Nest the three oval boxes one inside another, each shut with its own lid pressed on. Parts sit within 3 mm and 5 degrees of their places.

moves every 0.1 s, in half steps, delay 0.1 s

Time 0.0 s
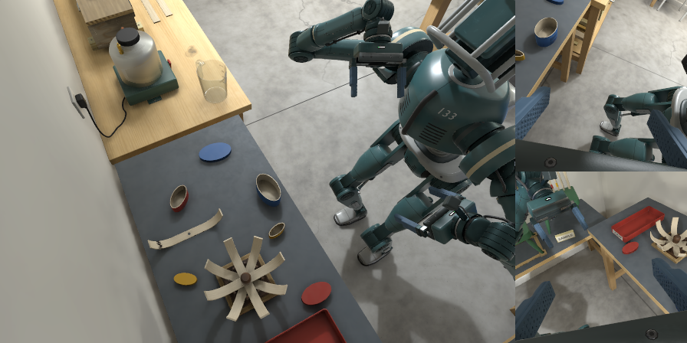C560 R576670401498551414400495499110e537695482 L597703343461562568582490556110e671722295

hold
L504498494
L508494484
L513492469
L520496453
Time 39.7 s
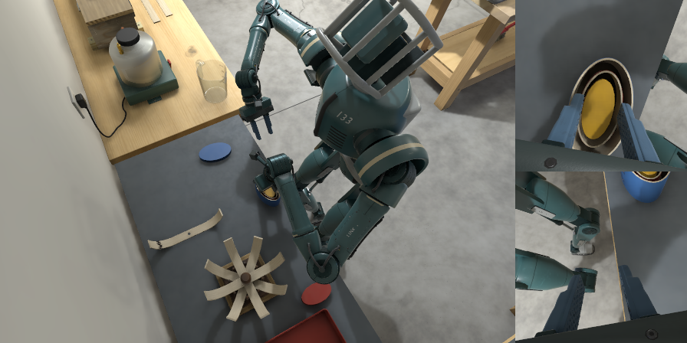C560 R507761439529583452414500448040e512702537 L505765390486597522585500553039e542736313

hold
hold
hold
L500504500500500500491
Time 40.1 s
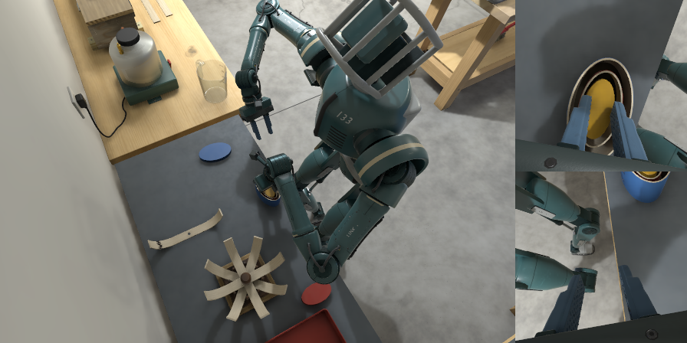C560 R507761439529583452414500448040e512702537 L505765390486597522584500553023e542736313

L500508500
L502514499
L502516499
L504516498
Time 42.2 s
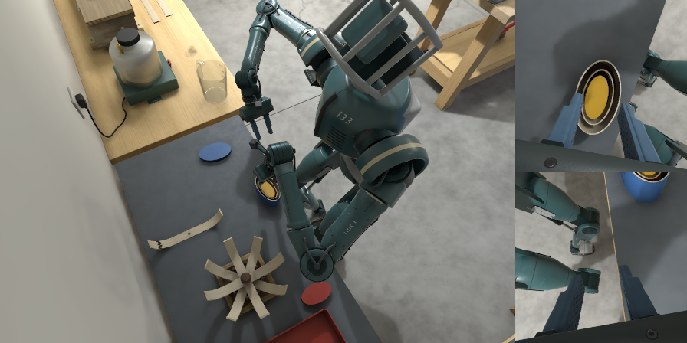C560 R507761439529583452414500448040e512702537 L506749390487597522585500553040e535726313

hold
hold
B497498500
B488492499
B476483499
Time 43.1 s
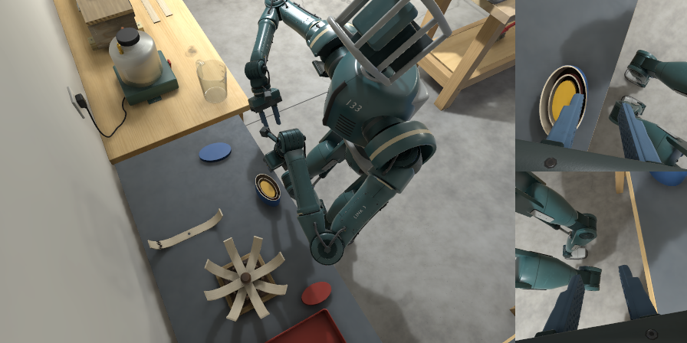C560 R518761454529583452414500449040e525702554 L517749405487597522585500553040e547726329

B475482499
B488492500
hold
hold
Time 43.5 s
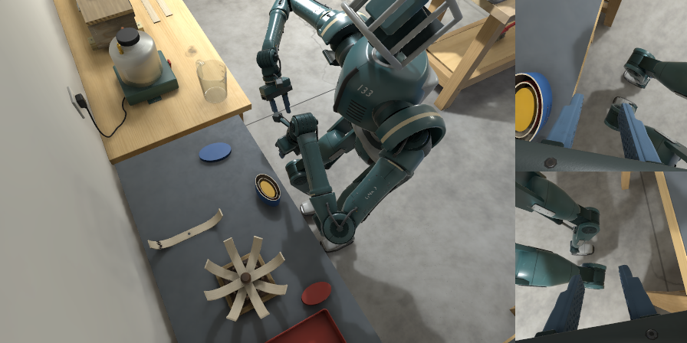C560 R525761463529582451414500449040e530702561 L524749414486597522585500553040e552726336

hold
hold
hold
hold
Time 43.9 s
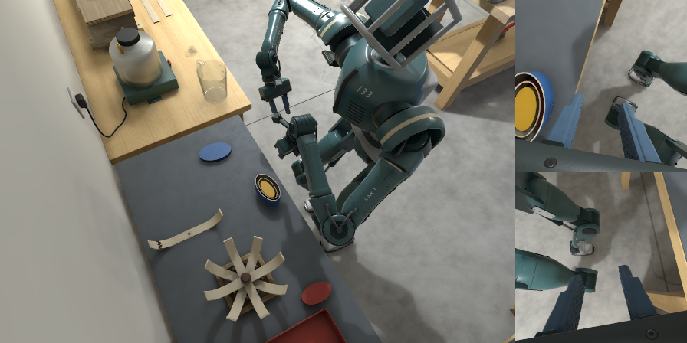C560 R524761462529583452414500449040e530702560 L523749413487597522585500553040e552726335

L501498487501496502524
L501496470501490502500
L500496446502480504500
L501496428502474506500
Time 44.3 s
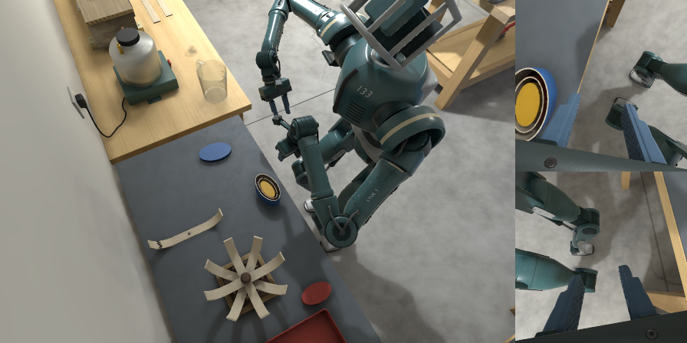C560 R524761462529583452414500449040e530702560 L523749409485596522582500557056e556725331

L500494426500474506500
L501494435500476506500
L501496435502476506500
L503498423502474506500
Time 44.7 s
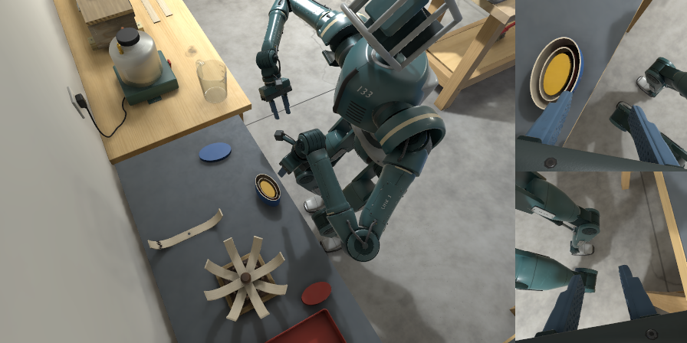C560 R524761462529583451414500449040e530702560 L523748395476595519570503571064e570723321

L505500412500470506500
L505502407500468506500
L505504416500472506500
L507504428502476506500
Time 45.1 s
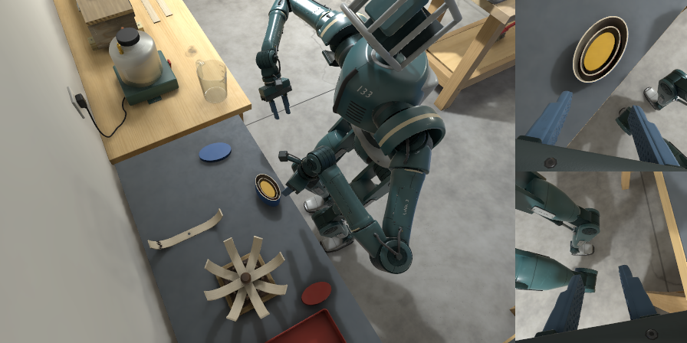C560 R524761462529583452414500449040e530702560 L524748376468594514553505584064e589718312

L507504428502474506500
L510504418500468506500
L512506409501464508500
L513508406501464508500
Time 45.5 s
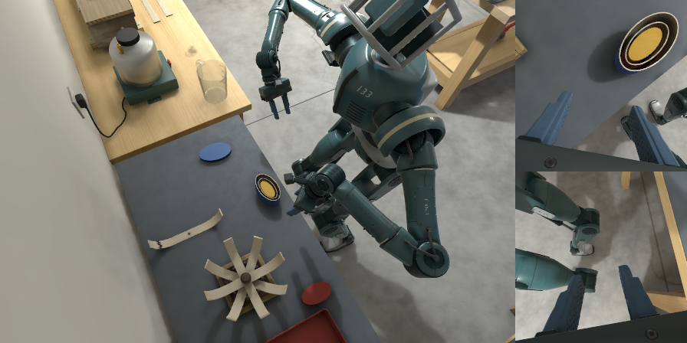C560 R524761462529583452414500449040e530702560 L526748360462592508535506594064e607708308

L515510405501466508500
L516512411503468507500
L514512423503472507500
L512510435500474506500
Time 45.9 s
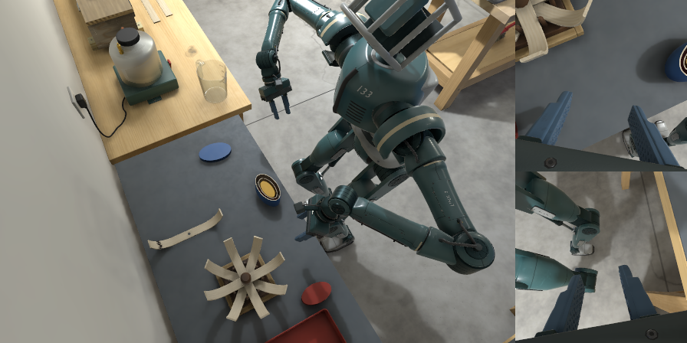C560 R524761462529583452414500449040e530702560 L529751341455590500511505599064e622693310

L516512429500472506500
L521516418502470506500
L523518413502470506500
L522518417500470506500
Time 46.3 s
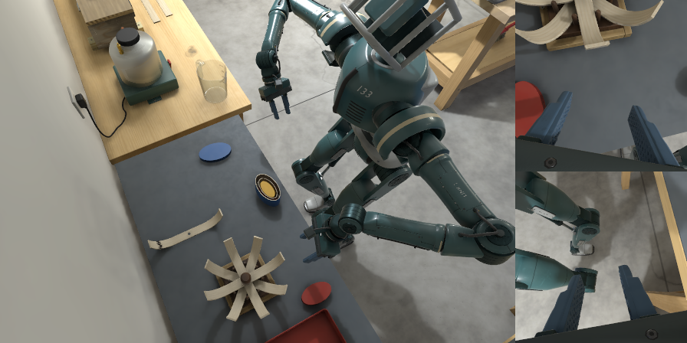C560 R524761462529583452414500449040e530702560 L532753326452588492490504599064e629684312

L521518429500474506500
L519516440500476506500
L520518438502474506500
L522520433502472506500
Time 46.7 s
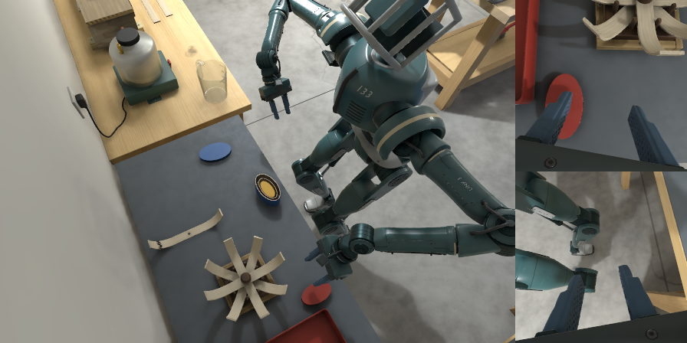C560 R524761462529583452414500449040e530702560 L536757311451585483472502596064e632679314

L518518443500476506500
L513512462500484504500
L507506480
hold
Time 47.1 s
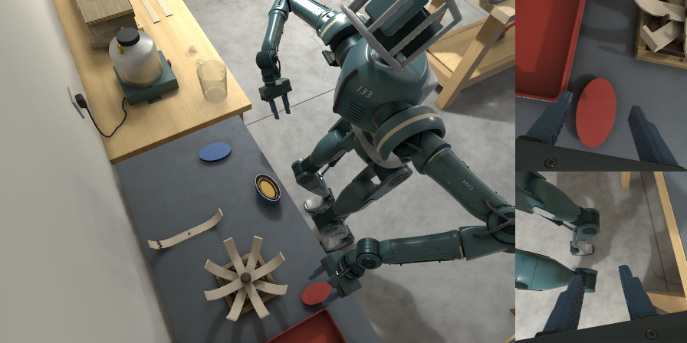C560 R524761462529583452414500449040e530702560 L539760300451584477458500591064e633678315

hold
hold
L497510503
L493522505
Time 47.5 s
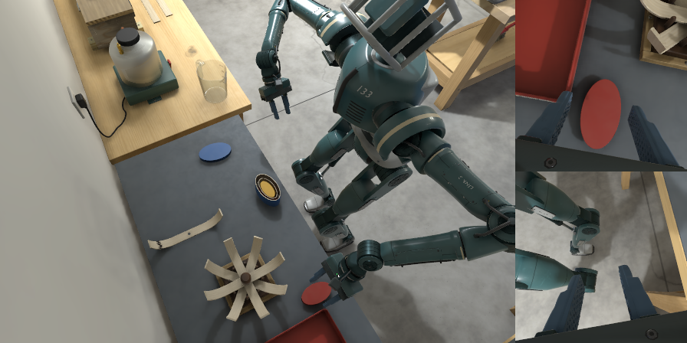C560 R524761462529583452414500449040e530702560 L539761300451584477458500591064e632679315

L493532505
L493536505500498500500
L495534504
L499530503
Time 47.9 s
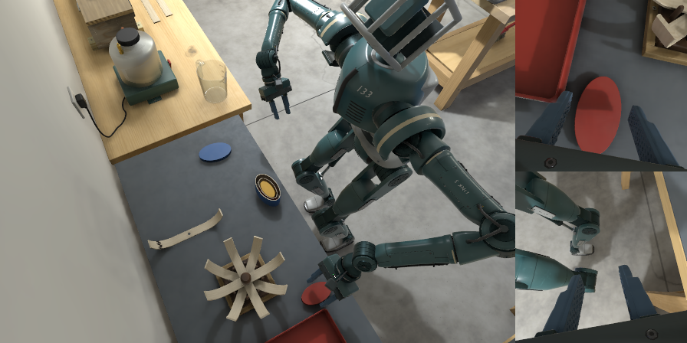C560 R524761462529583452414500449040e530702560 L538768301451584476457500590064e630684313

L500522500
L500514500
L500506500
hold
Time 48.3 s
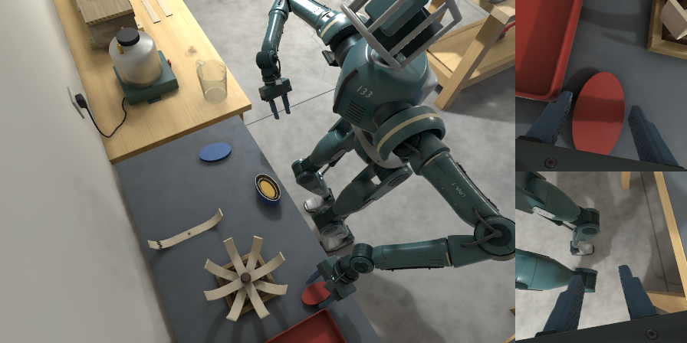C560 R524761462529583452414500449040e530702560 L538771301451584476457500590064e629685312

hold
L500500500500500500487
hold
hold
hold
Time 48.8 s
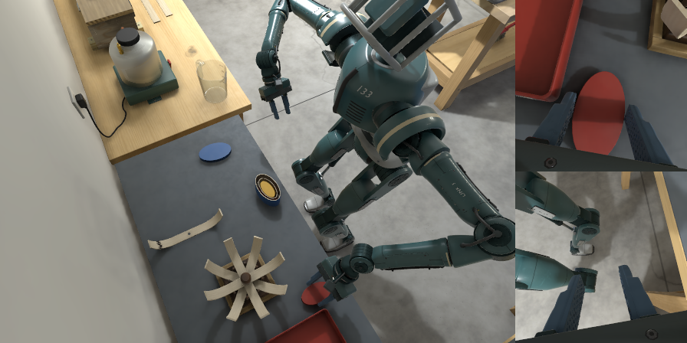C560 R524761462529583452414500449040e530702560 L538772301451584476457500590055e629685312

hold
L500500500500500500496
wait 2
L498484501
L497466503500502500500
L493440509500506500500
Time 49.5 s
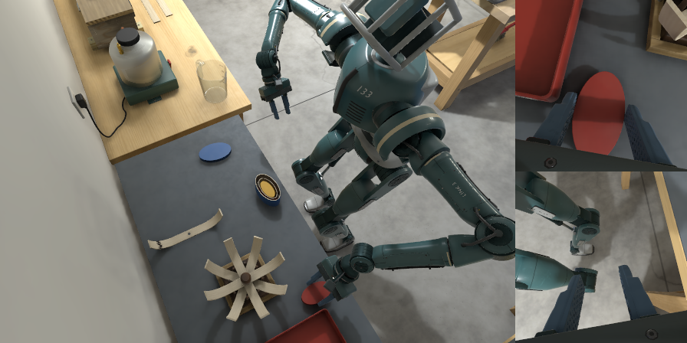C560 R524761462529583452414500449040e530702560 L538768302451584477457500590055e630684313

L488420518500512500500
L483406526500516500500e519478514
L479406532500518500500
L476424536500522500500
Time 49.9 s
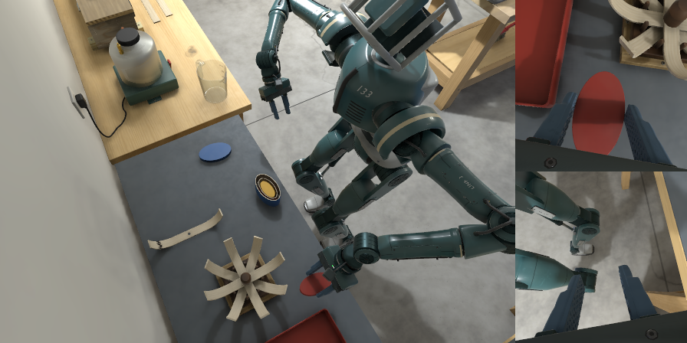C560 R524761462529583452414500449040e530702560 L535750307449584481467500594055e634679315

L475446538500524500500
L469468545500526500500
L466482549502526499500
L471492544502522499500
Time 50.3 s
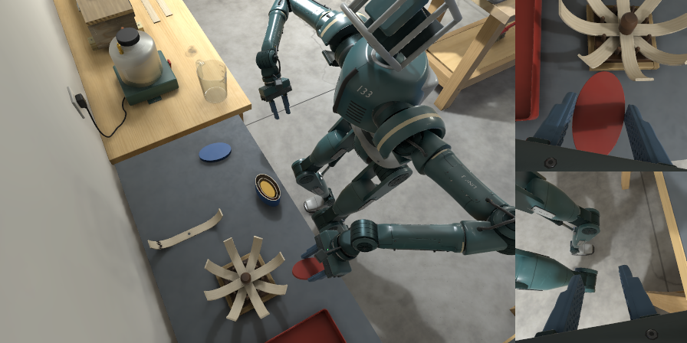C560 R524761462529583452414500449040e530702560 L529742316447584491484501599055e632681314

L478496535500520500500
L477498538501524502500
L472500544501530502500
L467500552500536500500
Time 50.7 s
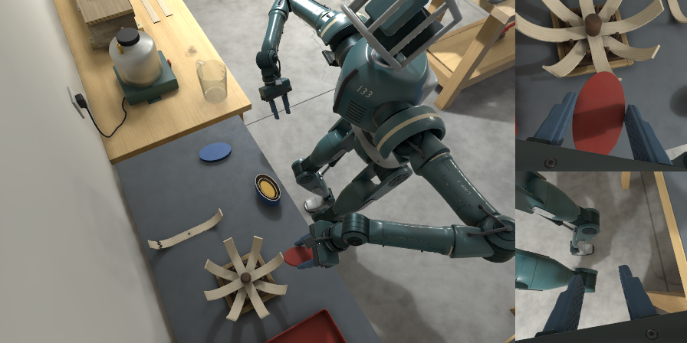C560 R524761462529583452414500449040e530702560 L524741324446584501502500600055e627687312

L465502557500538500500
L462502561500538500500
L461504563500538500500
L461506563500538500500
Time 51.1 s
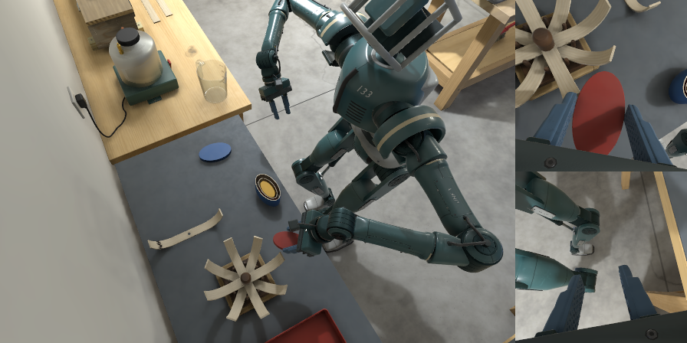C560 R524761462529583452414500449040e530702560 L516742337448584516529501596055e617698309

L463512563500536500500
L465516562501536502500
L465518562500538500500
L465522562500538500500
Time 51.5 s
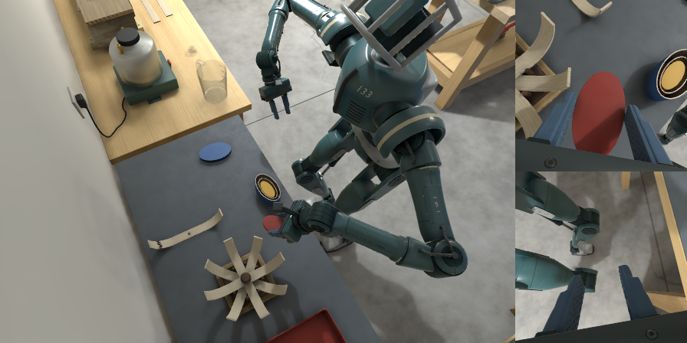C560 R524761462529583452414500449040e530702560 L509745350454584529554501584055e604711309

L464526560500538500500
L464528560500536500500
L466528559500536500500
L468526559500534500500
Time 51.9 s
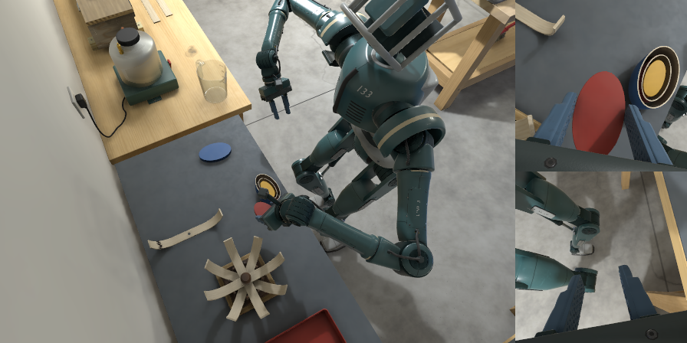C560 R524761462529583452414500449040e530702560 L501750363464584540575500567055e589720313

L472524553500532500500
L477518540500524500500
L486512525501516502500
L494506511
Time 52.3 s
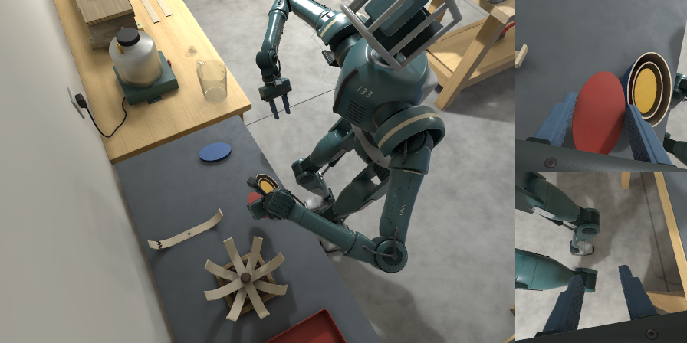C560 R524761462529583452414500449040e530702560 L496754371471584546585501552055e580725317

L499502503500502500500
hold
hold
L500500500
hold
hold
L499500498
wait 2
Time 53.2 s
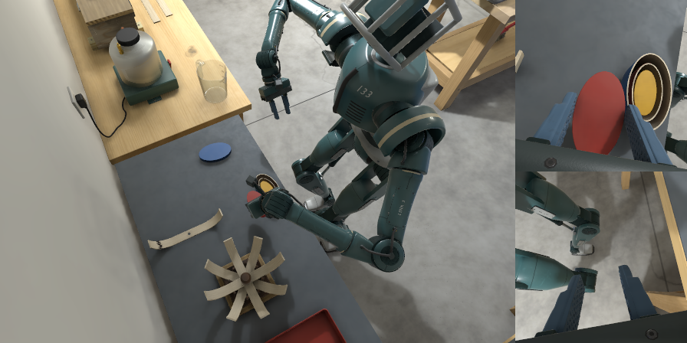C560 R524761462529583452414500449040e530702560 L496754371472584546586501551055e579725317

hold
L505500513
L512502530
L523504551500498500500
L531504565
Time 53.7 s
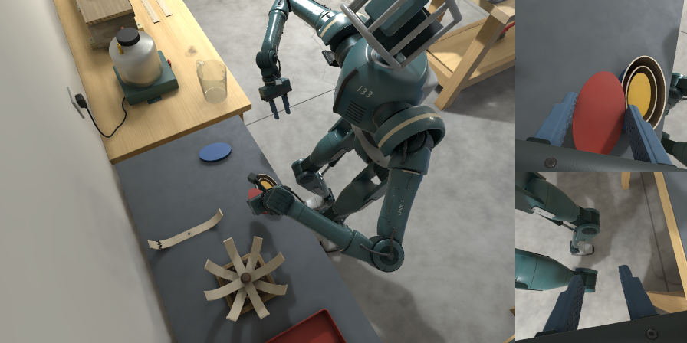C560 R524761462529583452414500449040e530702560 L499755377471584546586501552055e579726318

L532504569500498500500
L528506564502498499500
L518512544502498499500
L510518524
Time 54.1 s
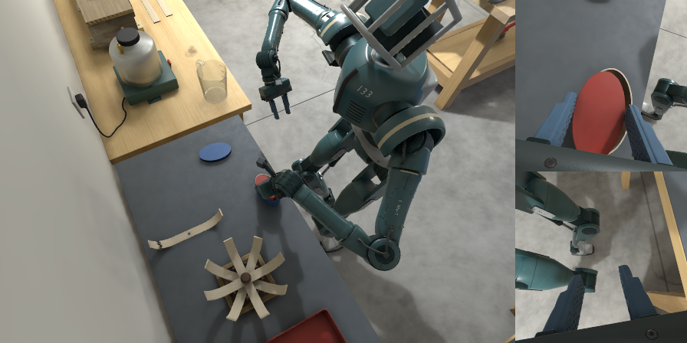C560 R524761462529583452414500449040e530702560 L504756389471584546585500553055e578729320

L506522510
L503524503
L500520500
L499516498500498500510
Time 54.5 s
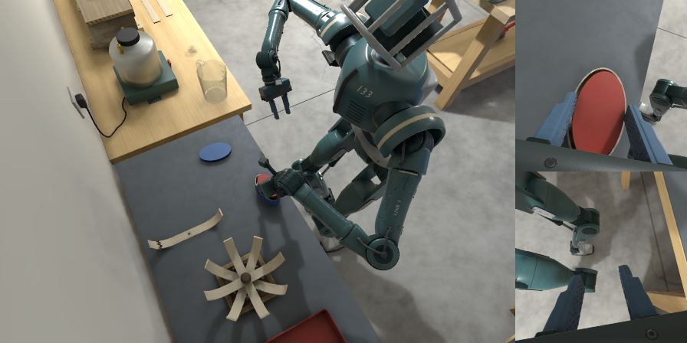C560 R524761462529583452414500449040e530702560 L505761391471584546585500553055e579731320

L500508500500500500505
L500504500
hold
hold
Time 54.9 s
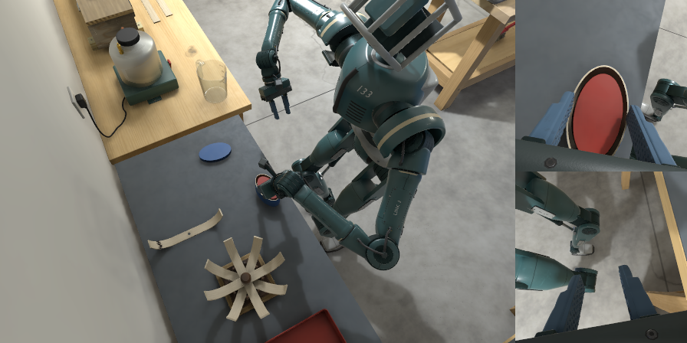C560 R524761462529583452414500449040e530702560 L505762391471584546585500553060e579731320

hold
hold
hold
L500500500500500500483
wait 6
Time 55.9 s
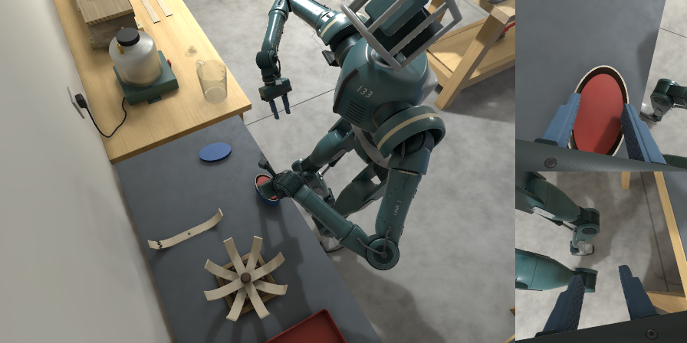C560 R524761462529583452414500449040e530702560 L505762391471584546585500553043e579731320

hold
L500502500500500500487
L500506500
L502512499
